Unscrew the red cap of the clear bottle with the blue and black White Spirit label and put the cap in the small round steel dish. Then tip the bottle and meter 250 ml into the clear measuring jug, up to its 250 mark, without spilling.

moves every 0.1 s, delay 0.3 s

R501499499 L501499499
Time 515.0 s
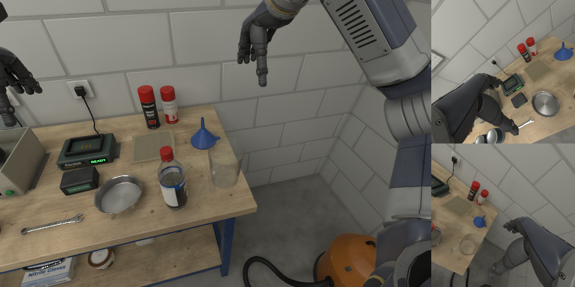C543 R519548363500600500475500597096t515488623i521606624m504606625r487607622l472604602e583547319 L406555340500600500525500403096t515512623i521394624m504394625r487393622l472396602e380551261

hold
Li501500500r500511501l500502501
R500500498 L500500498i502500500m501500500r500542494l502524507
Li502500500m502500500r502564467l506554496
Lr503552448l507561468
Lr502524453l504538454
Ll502512463
Ll500500483
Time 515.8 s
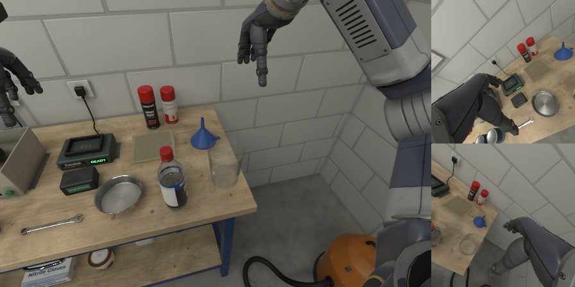C543 R519548363500600500475500597096t515488623i521606624m504606625r487607622l472604602e583547319 L406555340500600500525500403096t515512623i523395624m505394625r488436614l474422609e380551261

Lr500500498
R498503496501501502500e504501498 L503500500500501499500
R495510492501504506500e510503495 L506502501499503497500r500499499
R489520486501507512500e518508491 L512505504499507493500
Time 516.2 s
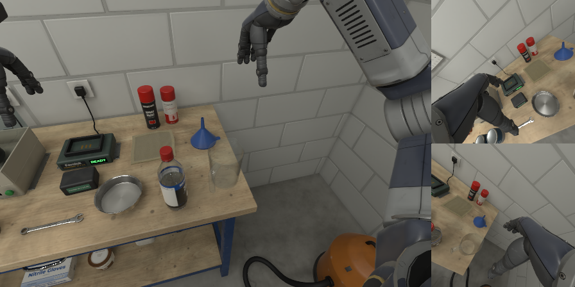C543 R519548363500600500475500597096t515488623i521606624m504606625r487607622l472604602e583547319 L406555340500600500525500403096t515512623i523394624m506394625r490460567l478461562e380551261

R484530479502510517500e522520490 L518508507498510489500
R481537475503512520500e518534493 L522511509497513487500
R478540474503513522500e511540496 L524513510497514485500
R477540473503514522500 L525514510497514484500
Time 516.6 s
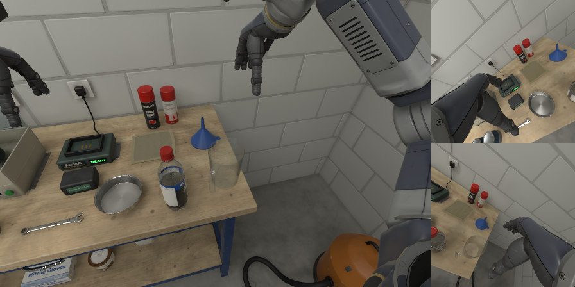C543 R516553360490600501481497598096t515488623i521606624m504606625r487607622l472604602e588549317 L409557341505600498519497402096t515512623i523394624m506394625r490460566l478461560e380553263

R477540472503514522500 L524513510497514485500
R477540472502513522500 L524513510497515485500
R476541472502513522500e486554497 L525514510497515484500
R477541472503514522500 L525513510497514485500
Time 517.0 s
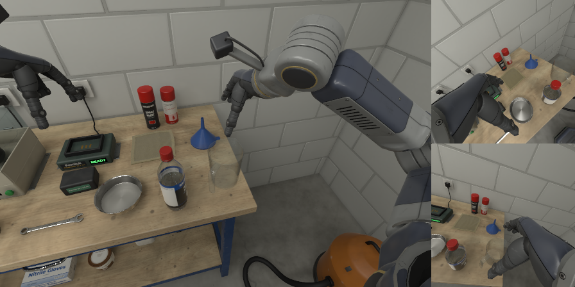C543 R505571350461591511503489599096t515488623i521606624m504606625r487607622l472604602e593565314 L420562346526596490497490401096t515512623i523394624m506394625r490460566l478461560e383561269

R477540473503513522500 L525513511497514485500
R477538476503513521500e477549487 L524513510497513485500
R478538479504514520500e476544485 L524513509497513486500
R479539485505514519500e477540482 L524513510497513486500
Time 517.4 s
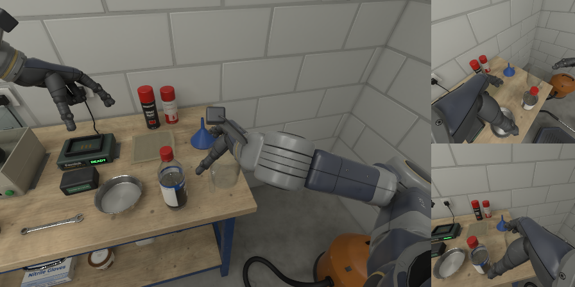C543 R494589338436573525527491596096t515488623i521606624m504606625r487607622l472604602e588588312 L432568350544587477472489405096t515512623i523394624m506394625r490460566l478461560e390569277

R480540492507514517500e478544471 L526514510497514486500
R481540499508515515500e478548456 L526517508497513487500t500494501i501508501m500507500
R482539506508516513500e476543453 L524521503497510489500t500488501m500512500
R484536510508514511500e476531463 L520522497498506493500t500488501i500513501m500512500
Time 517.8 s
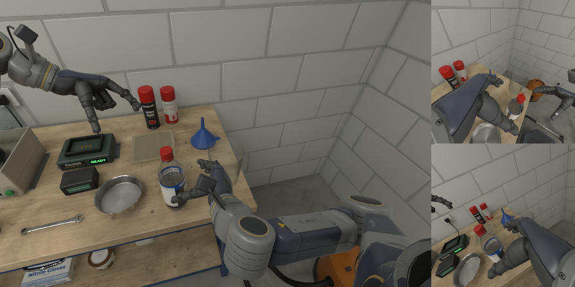C543 R483605330424549543548498588096t515488623i521606624m504606625r487607622l472604602e578609305 L443573355556573462450493413096t515512623i523394624m506394625r490460566l478461560e399574285

R488527508507511508500e480521470 L513518495500503497500t500487500i500512500m500512500
R493517505505507505500e486514475 L507511495t500489500i500512500m500511500
R498508502e494507486 L503504496t500488500i500503500m500505499r500500499l501499499
R501501500500501501500e499502497 L501500498t500497500i500501500m500501500r500501500
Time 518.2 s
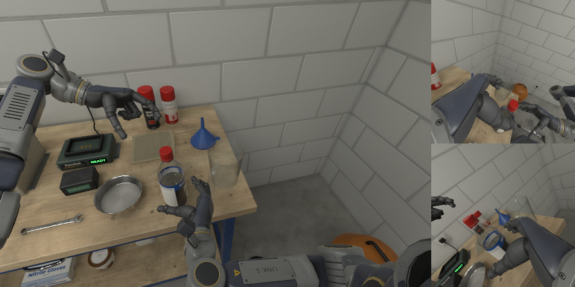C543 R475622333429527565567500574096t515488623i521606624m504606625r487607622l472604602e567627287 L454582357561562450437499423082t515502624i524404625m506404625r490460566l478461560e407578290

R502499500 Lt500490500i500505500m500505500r500500499
Lt501475496i499515499m500514498r500500498l500500498
Lt500499500i500501500m500501500r500499500l500501500
Lt500509500m500497500r500500501
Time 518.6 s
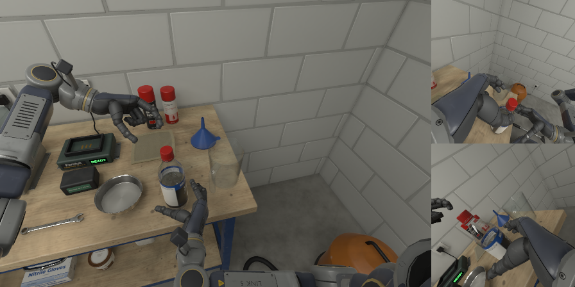C543 R473627335432521570572500570096t515488623i521606624m504606625r487607622l472604602e563631280 L456585356560562449436500423061t515489624i524413626m506413625r490460566l479461559e408581290

R501498498 L501499497l500500501
hold
L501499498
hold
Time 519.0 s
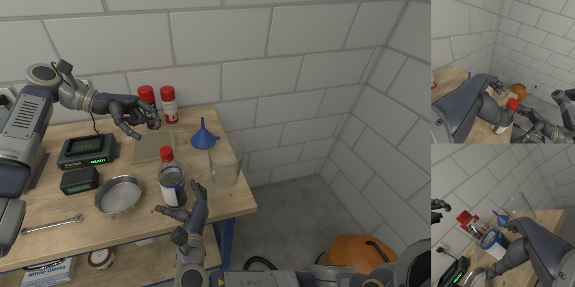C543 R473627335432521570572500569096t515488623i521606624m504606625r487607622l472604602e563631280 L456585356560562450436500423050t515483624i524418626m506418625r490460565l479461559e408581290

hold
R499504504 L504502498500501500500
R497509511 L507507497500504500500
R494512518e494505491 L513513495500507500500
R492514523e490506490 L517516494500509500500i500501500m500501501
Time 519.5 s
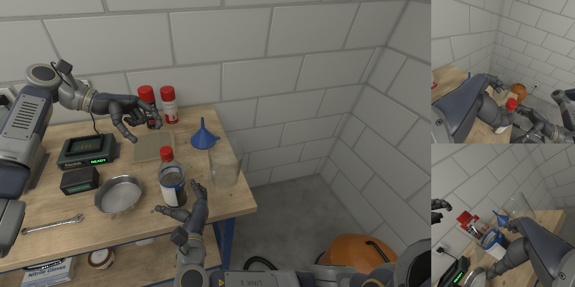C543 R473626335432521570572500569096t515488623i521606624m504606625r487607622l472604602e563631280 L456585355560562450436500423059t515490624i524416626m506416625r490460566l478461559e408582290

R490512522 L516516492500511500500
R488507520t500504501i500496501m500496500r500496500l500497502 L515514490500511500500t500498500i500503500m500502500
R488504516m500495500r500495500 L513512489500510500500t500492500i500502500m500502499
R491502513i500494501m500495500r500495500l500497502 L511511489500510500500t500497500i500503500m500503500
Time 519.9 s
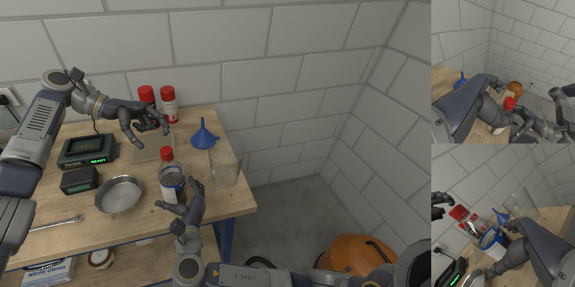C543 R471631343432521570572500569096t515488623i521606624m504606625r487607622l472604602e560632278 L460590354555561444429500430059t515490624i524416626m506416625r490460566l478461559e411583291

R494502511t500507500i500494500m500495500r500495500l500496502 L509509490500508500500t500490499i500505499m500505499r500500499
R495502509i500495500m500495500r500495500 L507507491500505500500t500499500i500503500m500503500r500500501
R497500505t500506500i500496500m500495500r500495500l500497501 L506507491t500492500i500504500m500504500r500500499
R499500501t500506500i500495500m500495500r500495500l500499501e498500499 L505506491t501481497i499510499m500509499r500500497l501500498
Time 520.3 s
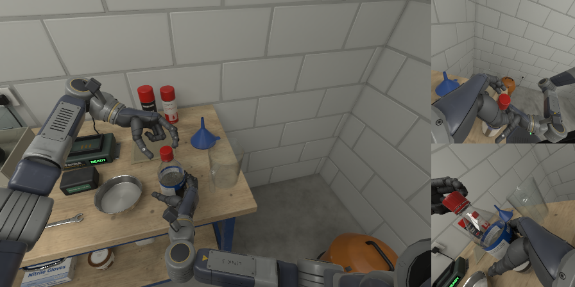C543 R465634350432521570572500570094t515492624i521601625m504602625r488602622l472601604e555631283 L466596349546561435418500442052t515485624i524418626m506418625r490460566l478461559e417583294

R500500500t500507500i500495500m500495500r500495500e498501497 L504505491t500497500i500505500m500504500r501500500l501500500
R500500499t500506500i500495500m500495500r500495500l501494503 L504504492t500499500i500504500m500504500r500500501
R500499499t500506500i500495500m500495500r500495500l500499500 L503502495t499502502i501503501m500503501
R500500500t500506500i500495500m500495500r500495500l500498501 Lt500499501i500504500l500500501
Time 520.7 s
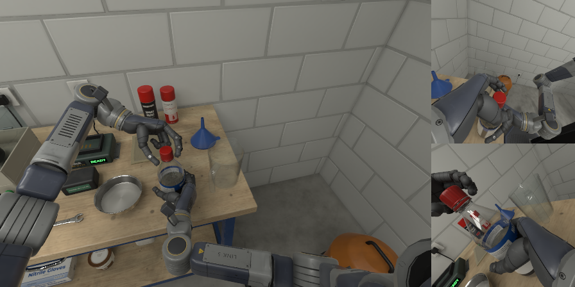C543 R464635353432521570572500569080t515499624i521594625m504596625r488596622l472598606e554630285 L468600346543561433416500446037t515476624i523425625m506424625r490460565l478461559e417587293

R499500500t500505500i500495500m500495500r500495500l500503499 Lt500498500i500505500m500504500
Rt499500500i500499500m500495500r500495500 Lt500496500i500505500m501505500
Rt500499500i500501500m500495500r500495500l500502499 Li500505500
R501500500m500495500r500495500 Lt500497500i500505500m500504500
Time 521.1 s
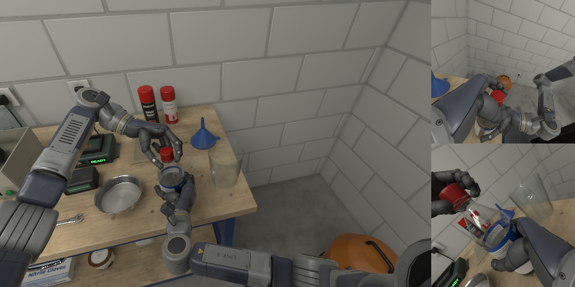C543 R463635354432521570572500570066t515507624i521588625m504589625r488589622l472595607e553630285 L469601344543561433416500446029t515474624i524431626m506430625r490460566l479461559e416589291

Rm500495500r500501500 Lt500496500i500505500m500505500
R501501499m500495500r500501500 Li500505500m500505500
Rm500495500 Lt500496500i500505500m500505500
R501501499t500510500i500495500m500498499r500499500l500499500 Lt500496500i500499500m500505500
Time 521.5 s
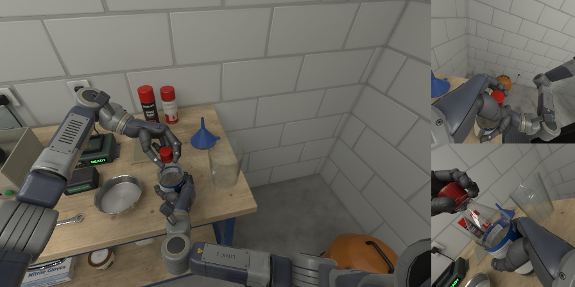C543 R463635354432521570572500570063t515507624i521587625m504583625r488585622l472597606e553630285 L469601344543561433416500446020t515470624i524436625m507435625r490460566l479461560e416589291

R501501499t501533495i500483499m500493498r500496500l500498501 Lt500496500i500498500m500505500
Rt504552485i499473496m500487496r500493500l500497501 Lt500496500m500505500
Rt504553481i499473495m500482496r500491499l500495502 Lt499496500m500500499
R501500499500500500500t504551480i499471494m500477494r500490499l500496502 Lt500497499i500503499m499503498
